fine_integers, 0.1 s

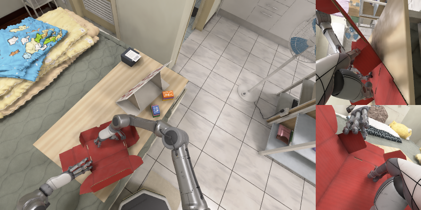R 666 -27 130, -17 7 -98, 17 98 4, 104, tips 9 -9 132, 26 112 135, 7 113 135, -11 44 71. L 617 192 163, 68 -29 -67, 21 96 -19, 87, tips 21 -62 124, 37 -161 96, 6 -170 105, -25 -160 101. Base. Camera 397 -134 1140, 33 -28 -90, -45 -88 11
66592,-2695,13008,-2502,-29533,-773,10370,890,-947,13247,2556,11213,13498,676,11260,13519,-1096,4363,7133,61685,19169,16276,1581,23271,-3338,8712,2134,-6195,12390,3658,-16087,9620,607,-16969,10530,-2479,-15967,10109,0,0,0

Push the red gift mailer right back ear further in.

66236,-2934,11423,-2430,-29335,-195,9070,972,-614,13336,2554,11215,13512,481,10582,13737,-1095,4352,7179,62742,19167,15341,1100,24179,-3613,8532,2150,-6193,12390,3712,-15740,10029,579,-16937,10574,-2476,-15976,10097,3,0,-2
